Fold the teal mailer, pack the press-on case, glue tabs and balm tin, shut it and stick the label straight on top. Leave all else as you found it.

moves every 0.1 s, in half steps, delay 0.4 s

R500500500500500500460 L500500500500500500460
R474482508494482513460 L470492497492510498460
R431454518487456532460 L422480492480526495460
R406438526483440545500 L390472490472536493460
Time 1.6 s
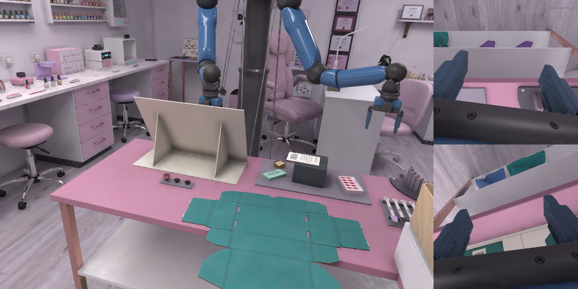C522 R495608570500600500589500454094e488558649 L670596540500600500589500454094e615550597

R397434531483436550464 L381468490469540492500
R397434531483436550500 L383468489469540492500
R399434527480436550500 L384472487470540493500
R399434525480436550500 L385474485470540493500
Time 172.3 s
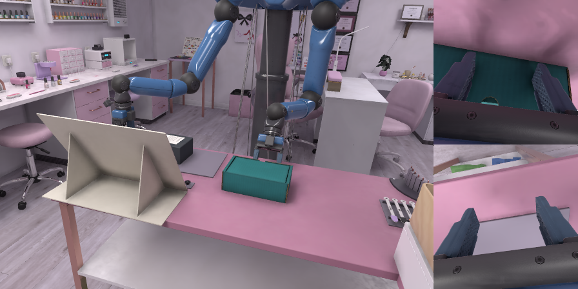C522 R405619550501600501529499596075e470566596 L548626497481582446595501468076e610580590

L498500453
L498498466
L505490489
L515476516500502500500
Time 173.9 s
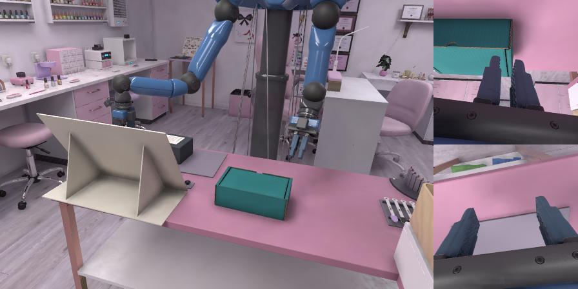C522 R406619550500600500529499596075e470566596 L569598473471583451584497445010e607578574

L506496496498502499500
hold
hold
hold
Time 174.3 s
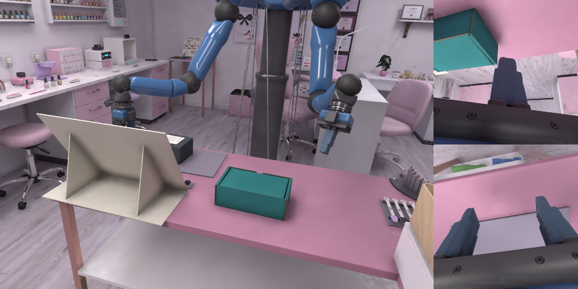C522 R406618550500600501529499596075e470566596 L586590463465583456569491428000e611574561

hold
R501496503
R502496505
hold
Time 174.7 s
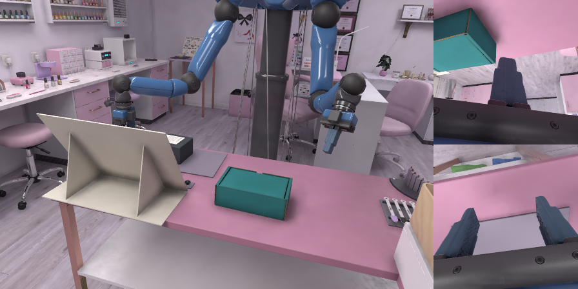C522 R406619550500600500529499596075e470566596 L587589463465583456568490427000e611574561

hold
R500498500
hold
R503506499
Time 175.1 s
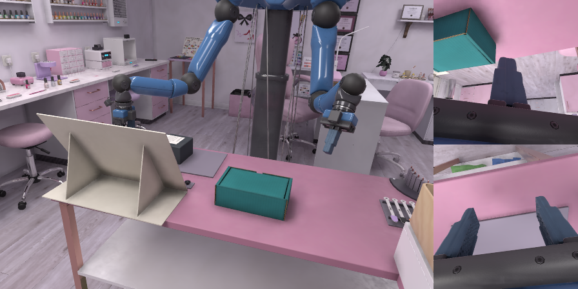C522 R406618550500600501529499596075e470566597 L587589462465583456568490427000e611574561

R508522497
R512536497
R512540497
R511538496499500502500
R510534498
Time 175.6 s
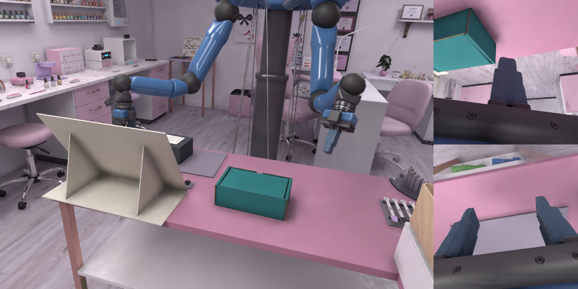C522 R406619551500600501529499596075e471566597 L587589462465583456568490427000e611574561

R507528499
R504518500
R503510499
R500508500
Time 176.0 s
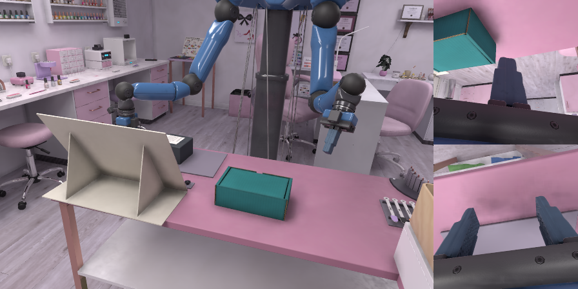C522 R409627550500600500528500596075e473568597 L587589462465583456568490427000e611574561

R500506500
hold
hold
R501502498
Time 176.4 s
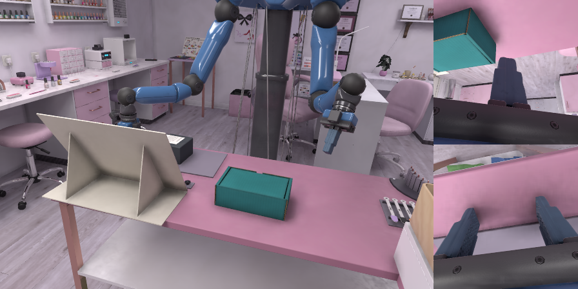C522 R410631549500600500529500596075e474568597 L587589462465583456568490427000e611574561

R504500495499500497500
R510500494
R514500493500500500500
R520500494
R524500496
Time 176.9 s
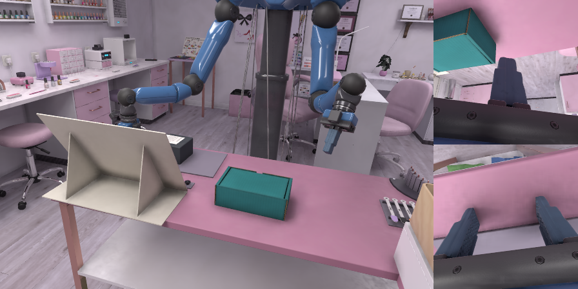C522 R410632549500600500529500596075e473568597 L587589462465583456568490427000e611574561

R535500492 L502498501
R550500488
R563500484
R571500481
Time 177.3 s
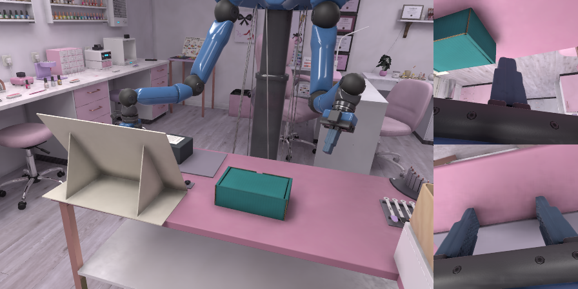C522 R412632548499600500528500596075e475569597 L587589462465583456568490427000e611574561

R579500478
R585500476
R588500478
R588500478
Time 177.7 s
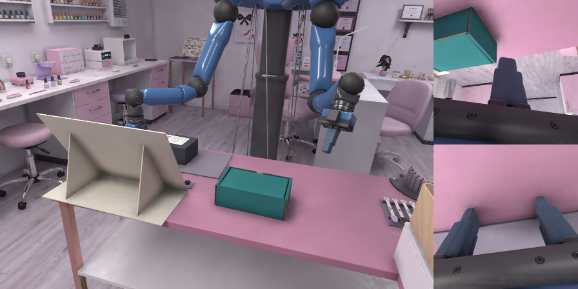C522 R419632546499600500529500596075e480571599 L586589463465583456568490427000e611574561

R588500478
R589500476
R589500476
R588500478
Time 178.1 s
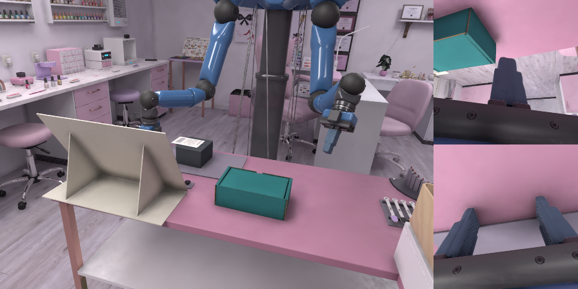C522 R435632541499600500529500596075e489575601 L587589462465583456568490427000e611574561

R588500478
R588500478
R589500476
R589500476
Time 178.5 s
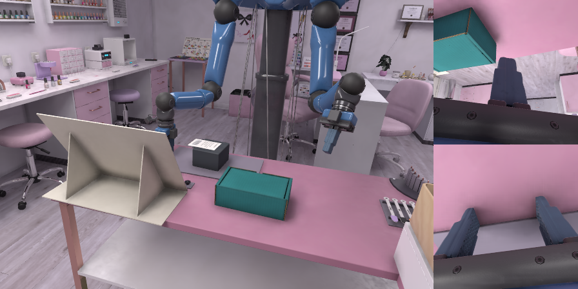C522 R452632537499600500530500595075e496577604 L587589463465583456568490427000e611574561

R589500476
R586500477
R589500476
R589500476
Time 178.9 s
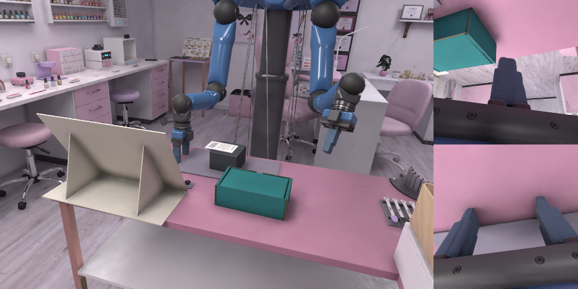C522 R468632532499600500530500595075e501578605 L587589463465583456568490427000e611574561

R589500476
R588500478
R589500476
R589500476
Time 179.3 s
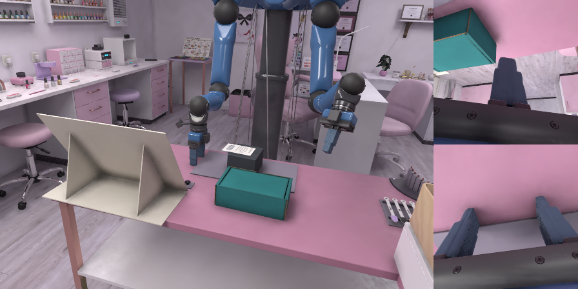C522 R485632527499600500530500595076e505578605 L587589463465583456568490427000e611574561

R590500474
R590500474
R590500474
R589500476
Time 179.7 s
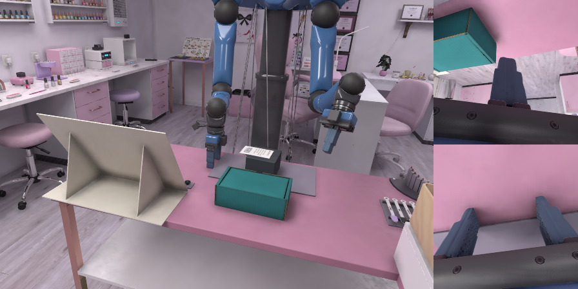C522 R502632523499600500530500595076e508577602 L587589463465583456568490427000e611574561

R586500477
R582500477
R572500479
R561500483
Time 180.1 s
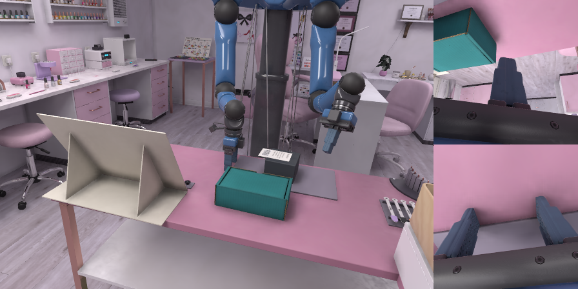C522 R519632518499600500530500595076e512576597 L587589463465583456568490427000e611574561

R548500487
R537500491
R525500494
hold
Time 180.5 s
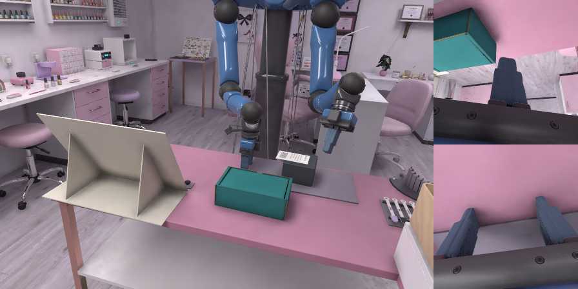C522 R534632514499600500530500595076e517573591 L587589463465583456568490427000e611574561

hold
R501480498498494495500
R492458503496490494460
R495448502494480490460
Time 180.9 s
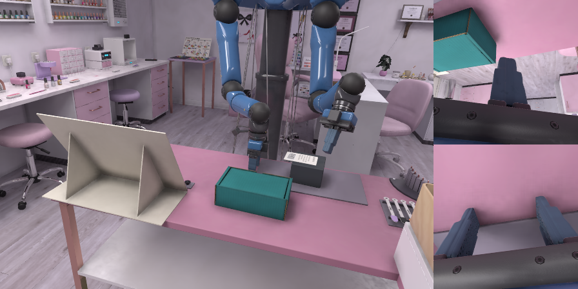C522 R539632512499600500530500595076e519572589 L587589463465583456568490427000e611574561

R504454502493468483460 L496500498499502497500
R515458496486454478500 L468502483495516487500
R525462494482446474500 L438504466491530476500
R530464492479444474467 L427506459489536472500
